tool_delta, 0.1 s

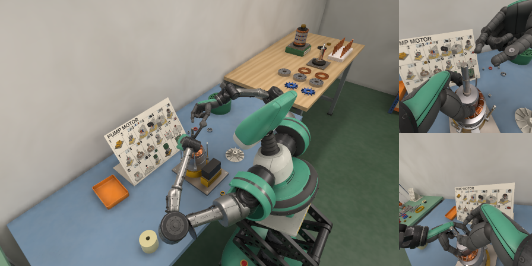R -33 755 934, -38 53 -76, -90 0 44, 16, tips 15 25 125, 15 68 125, 6 44 74, -10 40 66, -21 39 60. L -57 869 888, 35 85 40, 76 -1 -66, 51, tips 15 -15 124, 24 -81 125, 6 -81 125, -10 -43 56, -22 -41 51. Base. Camera 1056, -2 66 75, 100 3 0

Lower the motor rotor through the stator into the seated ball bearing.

R501500502500500500499t500500500i500500500m500500500r500500500l500500500 L501500497500500500485t508454483i498524495m499523494r500500500l501500500 B500500500
